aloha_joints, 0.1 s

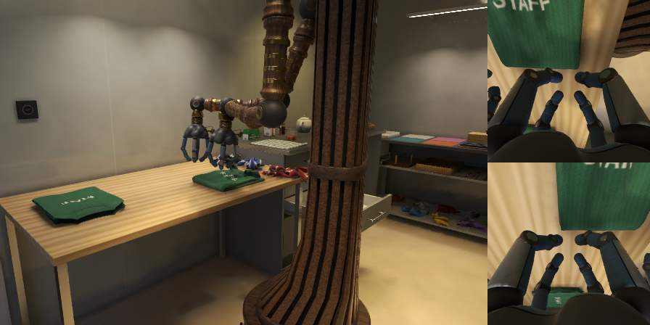R joints -13 13 -4 80 6 -90 -99, 629 -61 940, 3 10 -99, -43 90 8, 40, tips 0 -30 179, 30 0 179, 0 30 179, -30 0 179. L joints -66 -8 25 104 -2 -92 66, 437 6 940, 11 2 -99, -90 -43 -11, 41, tips 0 30 179, 30 0 179, 0 -30 179, -30 0 179. Torso joints 689. Base. Camera -333 1443 1319, 40 -89 -22, -91 -41 0
[-1.145, -0.140, 0.441, 1.807, -0.029, -1.602, 1.150, 0.21, 0.000, 0.030, 0.179, 0.030, 0.000, 0.179, 0.000, -0.030, 0.179, -0.030, 0.000, 0.179, -0.222, 0.234, -0.069, 1.393, 0.100, -1.568, -1.727, 0.21, 0.000, -0.030, 0.179, 0.030, 0.000, 0.179, 0.000, 0.030, 0.179, -0.030, 0.000, 0.179, 0.689, 0.000, 0.000, 0.000]

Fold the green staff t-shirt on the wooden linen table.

[-1.125, -0.112, 0.445, 1.702, -0.006, -1.551, 1.126, 0.21, 0.000, 0.031, 0.179, 0.031, 0.000, 0.179, 0.000, -0.030, 0.179, -0.030, 0.000, 0.179, -0.227, 0.250, -0.082, 1.292, 0.068, -1.496, -1.716, 0.21, 0.000, -0.030, 0.179, 0.031, 0.000, 0.180, 0.000, 0.031, 0.179, -0.030, 0.000, 0.179, 0.689, 0.000, 0.000, 0.000]
